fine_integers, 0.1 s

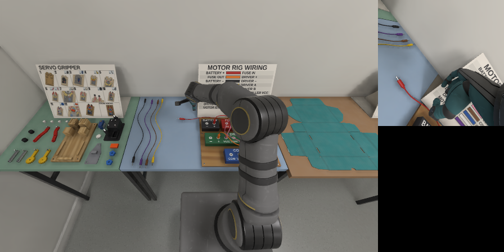R 590 134 142, 5 -9 -99, 100 3 5, 18, tips 13 18 90, 14 61 91, 5 36 63. Base. Head 0 52. Camera 15 159 703, 62 0 -79, 0 -100 0
59016,13410,14208,21243,21740,-463,1805,1329,1816,9048,1388,6119,9119,520,3644,6255,0,0,0,-7,9068

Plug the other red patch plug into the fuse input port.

60945,17026,9814,23794,22880,3853,1863,1335,1785,9133,1391,6113,9122,521,3656,6201,-1,-5,0,-10,9068
